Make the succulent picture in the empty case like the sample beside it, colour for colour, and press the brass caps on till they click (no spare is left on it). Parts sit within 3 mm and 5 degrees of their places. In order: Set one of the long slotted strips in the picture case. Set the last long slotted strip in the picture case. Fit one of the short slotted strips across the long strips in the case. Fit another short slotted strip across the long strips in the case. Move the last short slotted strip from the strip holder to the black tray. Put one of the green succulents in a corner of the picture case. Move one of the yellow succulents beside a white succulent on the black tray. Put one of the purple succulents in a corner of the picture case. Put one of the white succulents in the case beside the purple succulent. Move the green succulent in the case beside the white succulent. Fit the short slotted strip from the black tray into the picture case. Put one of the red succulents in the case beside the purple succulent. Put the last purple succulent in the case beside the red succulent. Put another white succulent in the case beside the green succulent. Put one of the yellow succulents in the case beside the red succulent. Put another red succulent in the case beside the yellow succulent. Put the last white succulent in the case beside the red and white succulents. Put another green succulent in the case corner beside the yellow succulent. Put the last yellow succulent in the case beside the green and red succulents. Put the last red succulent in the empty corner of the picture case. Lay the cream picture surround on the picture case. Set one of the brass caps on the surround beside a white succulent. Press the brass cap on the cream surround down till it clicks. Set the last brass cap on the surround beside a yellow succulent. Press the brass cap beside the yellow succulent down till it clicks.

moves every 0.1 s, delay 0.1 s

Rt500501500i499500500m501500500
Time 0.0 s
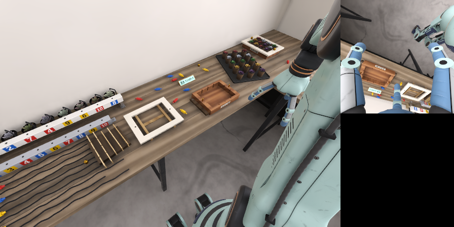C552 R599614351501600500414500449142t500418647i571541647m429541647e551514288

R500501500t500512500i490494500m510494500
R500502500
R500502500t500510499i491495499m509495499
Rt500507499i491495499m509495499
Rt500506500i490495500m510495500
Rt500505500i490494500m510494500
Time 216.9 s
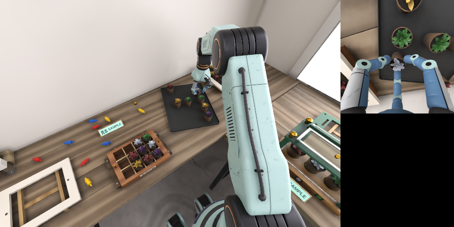C552 R541656415500600500402500520034t500475647i522513647m478513647e541554337

Rt500507497i490494495m510494495
Rt500508497i489494495m510494495
R500499500t500508497m510494496
R500492500
R500483500
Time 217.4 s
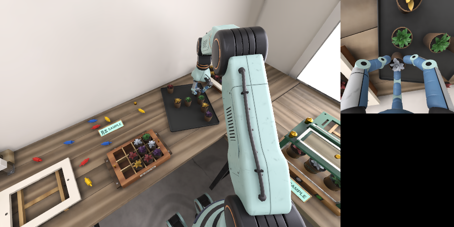C552 R541656415500600500402500520032t500475646i521512646m479512646e541554337

R500470500
R498461498
R490459489
R479466478
R469480468
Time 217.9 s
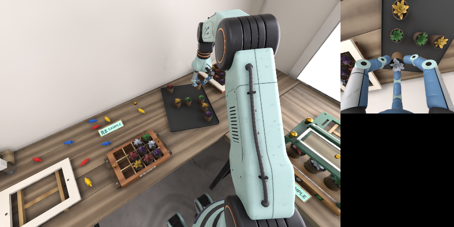C552 R538638412500600501402500520032t500475646i521512646m479512646e540545331

R464494461
R462500459
R462500459
R462500459
R461500459
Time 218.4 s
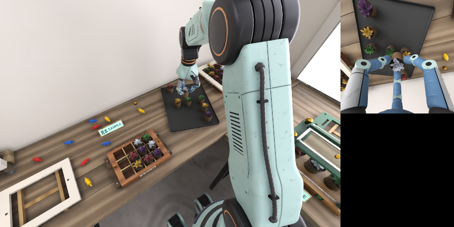C552 R518635391500600501402500520032t500475646i521512646m479512646e532531316

R462500460
R462500460
R463500460
R462500460
R462500460
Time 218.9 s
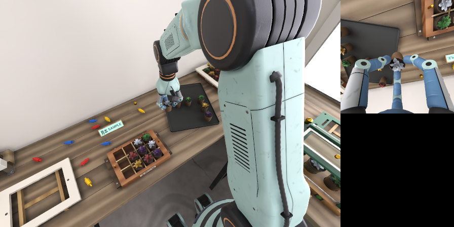C552 R497635370500600501402500520032t500475646i521512646m479512646e526524303

R461500459
R462499460
R462500460
R462500460499500500500i491494496
R462500460
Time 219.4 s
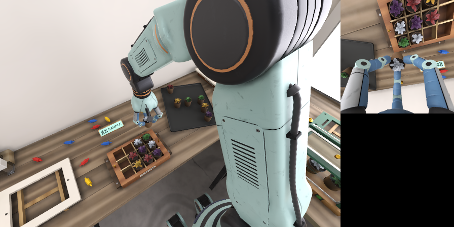C552 R476635348500600501402500520032t500475646i521512646m479512646e522520294

R462501460
R464504463
R474515473
R485525484
R493527494
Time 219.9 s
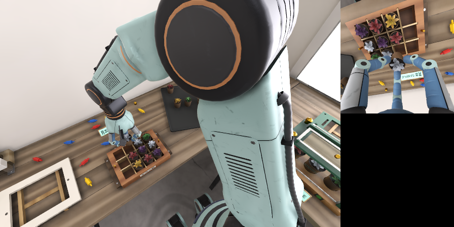C552 R459639329501600501402500520032t500475646i521512646m480512646e515521290

R498525498
R500522500
R500521500
R500518500
R500514500
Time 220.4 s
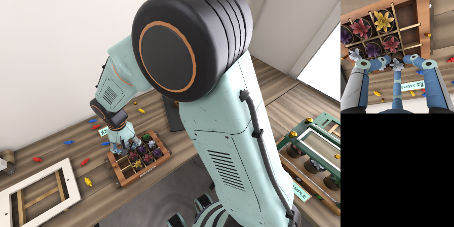C552 R457652328500600500402500520032t500475646i521512646m480512646e508526294

R501508500
hold
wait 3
R500500500t500504498i495497498m504497498
R500501500t500499500i499500500m501500500
R500500500t500498500i502501500m498501500
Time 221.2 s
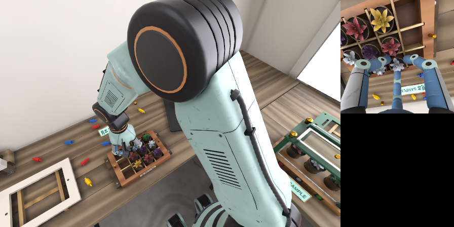C552 R458655328500600500402500520033t500475646i521512646m480512646e506527295

Rt500497500i503501500m497502500
R500499500i502501500m498501500
R500498500t500499500m498501500
R500494500i501501500
R500490500
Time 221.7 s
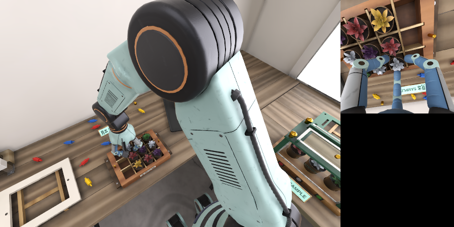C552 R458655328500600500402500520039t500471646i524513646m477514646e506527295

R500484500i501501500m499501500
R501481501t500499500i501501500
R508482509t500499501
R518485518m499500501
R527492528
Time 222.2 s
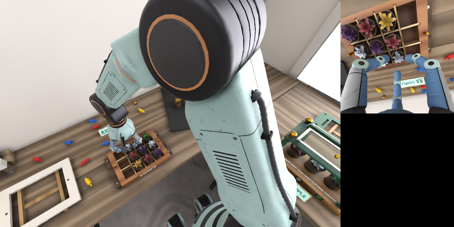C552 R459646330500600500402500519042t500471646i525514646m475515646e511524293

R534498534
R536501537
R535501537
R536501537
R536501537
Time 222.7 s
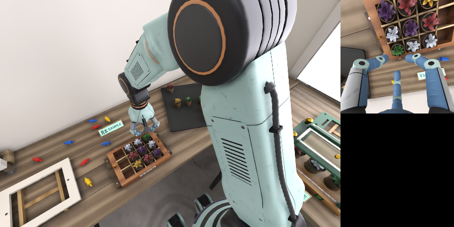C552 R476644347500600500402500520043t500470647i525514646m474515647e518523297

R537501538
R536501538
R536501537
R535501536
R536501536
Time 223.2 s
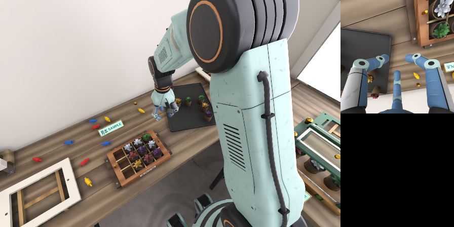C552 R496645368500600499402500520043t500470647i525514646m474515647e524526306

R536502537
R536502537501500500500
R535501537
R532500533
R529501529
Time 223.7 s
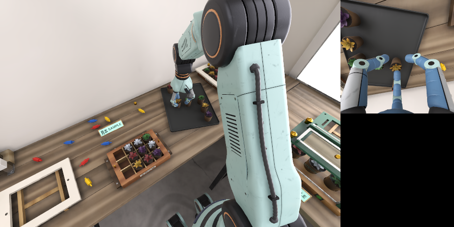C552 R516646388500600500402500520043t500470647i525514646m474515647e530533317

R521503522
R512504514
R506502506
R502501501
hold
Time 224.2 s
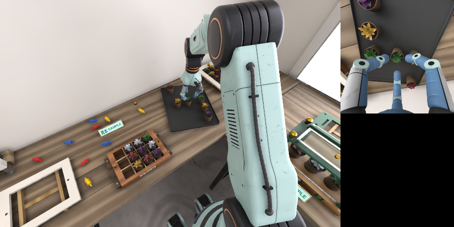C552 R526647397500600500402500520043t500470647i525514646m474515647e534538324

hold
hold
R500504500t500498500i502502501m498501500
R500510500
R500516500i502501500
R499518500
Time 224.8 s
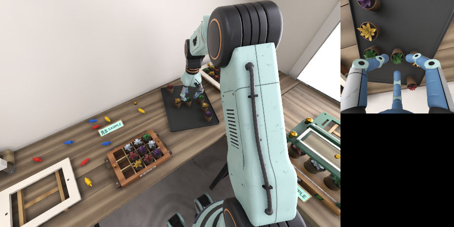C552 R526649398500600500402500520046t500469647i527515647m473515647e534538324

R500516500
R500511500
R500506500
hold
hold
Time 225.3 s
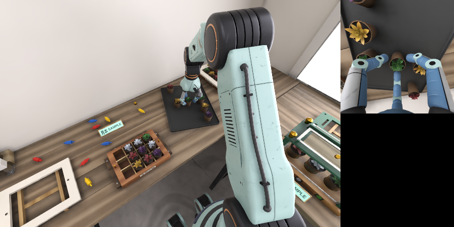C552 R526656398500600500402500520047t500469647i528516646m473516647e533541327

hold
Rt500506500i496498500m505497500
hold
Rt500506500i496498500m505497500
Rt500506500i496498500m505497500
Rt500506500i496498500m505497500
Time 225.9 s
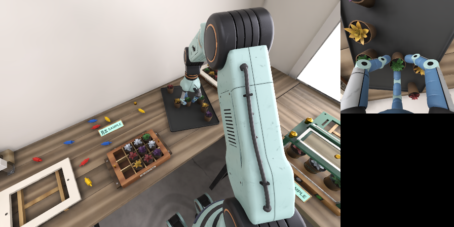C552 R526656398500600500402500520036t500475647i524514646m477513647e533541327

Rt500502499i499500500m502499499
Rt500504498i495497498m506497497
R500500500t500507497i491494496m510494495
Rt500509496i488493495m512493494
hold
R500496500
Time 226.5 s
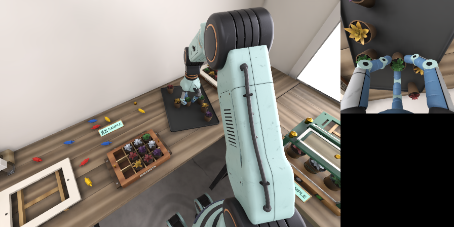C552 R526656398500600500402500520032t500477647i522513646m480512646e533541327

R500489500
R500478500
R500467500
R496461494
R490461484
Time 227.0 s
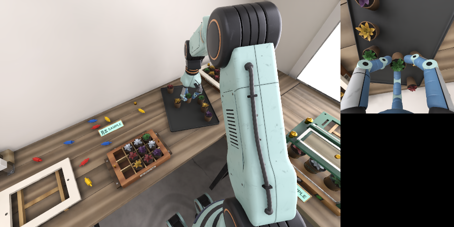C552 R526647398500600500402500520032t500478646i522513646m480512646e534538324

R482471473
R474485463
R470496457
R470500456
R470501456
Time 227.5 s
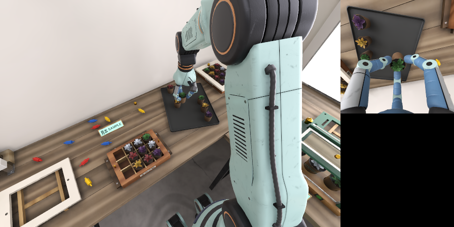C552 R515635382500600501402500520032t500478646i522513646m480512646e531526309

R470500455
R470500456
R470500457
R470500455
R470500456
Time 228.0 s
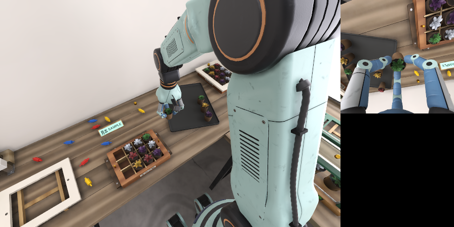C552 R499635358500600501402500520032t500478646i522513646m480512646e528519295

R470500456
R470500456
R470500456
R470500457
R469500456
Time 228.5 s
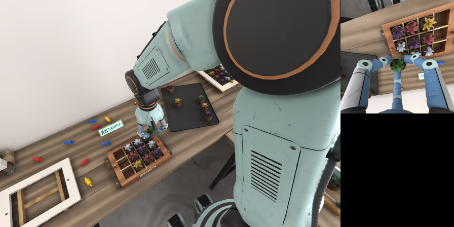C552 R482635335500600501402500520032t500478646i522513646m480512646e527515285

R470500457
R470500458
R470502458
R475510464499500500500
R483521476
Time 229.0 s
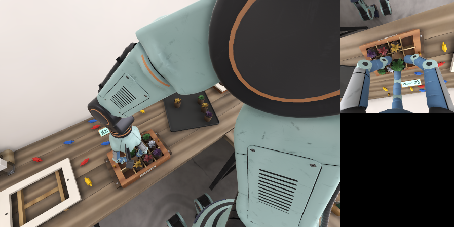C552 R466635311500600501402500520032t500478646i522513646m480512646e524514280

R491526488
R497525496
R499523500
R500523501i488494495m510493496
R500520501
